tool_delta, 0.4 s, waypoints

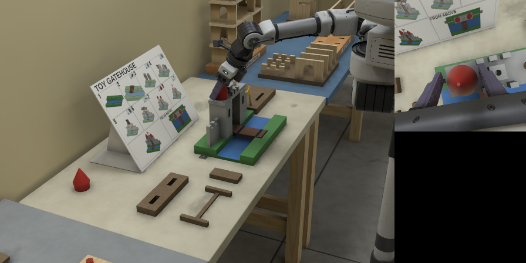R 45 656 1573, -43 88 22, 45 0 89, 62. Base. Camera 839, -2 45 89, 100 4 0

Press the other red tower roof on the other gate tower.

R506500489501500500500 B500501500
